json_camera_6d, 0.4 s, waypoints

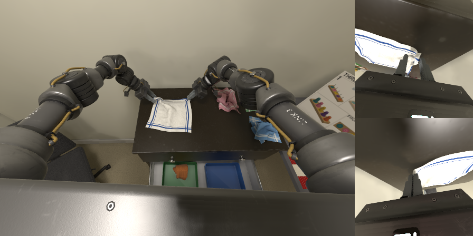R 72 -125 824, -58 45 68, 2 84 -54, 2. L -143 -119 822, 57 44 70, -2 -84 54, 30. Base. Camera 1052, 0 -54 -84
{"right": {"position": [0.072, -0.125, 0.824], "rotation": [0.817, 0.300, 0.493, 0.016, 0.842, -0.540], "gripper": 0.002}, "left": {"position": [-0.143, -0.119, 0.822], "rotation": [-0.822, 0.324, 0.469, -0.020, -0.838, 0.545], "gripper": 0.030}, "base": [0.000, 0.000, 0.000]}

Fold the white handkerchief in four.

{"right": {"position": [0.072, -0.125, 0.824], "rotation": [0.817, 0.300, 0.493, 0.016, 0.842, -0.539], "gripper": 0.000}, "left": {"position": [-0.158, -0.127, 0.809], "rotation": [-0.822, 0.324, 0.469, -0.020, -0.838, 0.545], "gripper": 0.030}, "base": [0.000, 0.000, 0.000]}
